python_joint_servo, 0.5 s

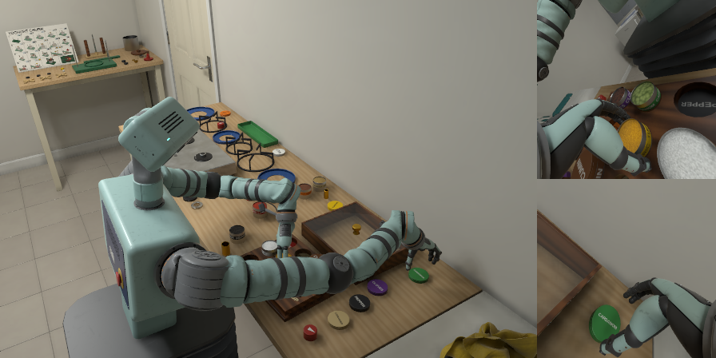R joints 75 26 -46 37 60 -66 52, 730 -199 53, 0 1 -100, 99 -13 0, 70, tips 13 -2 105, 20 80 105, 5 81 105. L joints 56 34 -48 99 121 -98 -26, 397 28 47, 0 0 -100, 50 87 0, 62, tips 13 -2 105, 20 -76 105, 6 -77 106. Torso joints 256. Base. Camera -120 -917 969, 39 77 -51, 88 -47 -4
right.servo_j([1.306, 0.449, -0.802, 0.651, 1.044, -1.159, 0.916])
right.gripper.move(0.070)
right.move_thumb(0.013, -0.002, 0.105)
right.move_index(0.020, 0.080, 0.105)
right.move_middle(0.005, 0.081, 0.105)
left.servo_j([0.974, 0.592, -0.840, 1.726, 2.108, -1.710, -0.460])
left.gripper.move(0.062)
left.move_thumb(0.013, -0.002, 0.105)
left.move_index(0.020, -0.076, 0.105)
left.move_middle(0.006, -0.077, 0.106)
torso.move(0.256)
base.move(0.000, 0.000, 0.000)

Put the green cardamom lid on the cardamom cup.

right.servo_j([1.295, 0.388, -0.815, 0.521, 1.007, -1.036, 0.846])
right.gripper.move(0.059)
right.move_thumb(0.013, 0.006, 0.105)
right.move_index(0.020, 0.073, 0.105)
right.move_middle(0.005, 0.073, 0.105)
left.servo_j([1.017, 0.632, -0.826, 1.756, 2.152, -1.710, -0.401])
left.gripper.move(0.063)
left.move_thumb(0.013, -0.001, 0.105)
left.move_middle(0.006, -0.077, 0.105)
